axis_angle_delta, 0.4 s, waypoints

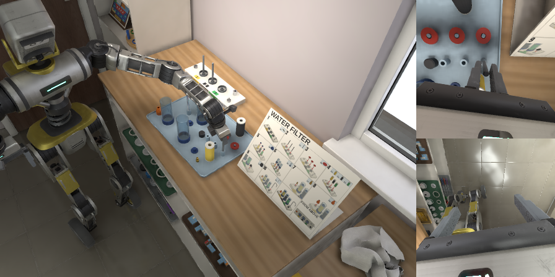R 288 -283 298, 0 0 -100, 0 -100 0, 110. L 577 406 107, 10 24 -97, 92 -39 0, 18. Base. Camera 1129 -305 1111, -45 50 -74, 74 67 0

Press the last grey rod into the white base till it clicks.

right position: 0.0 0.0 0.0
left position: 0.0 0.0 0.3; rotation: 0.06 -0.26 -0.97 0.3; gripper: 0.0
base: 0.0 0.0 0.1
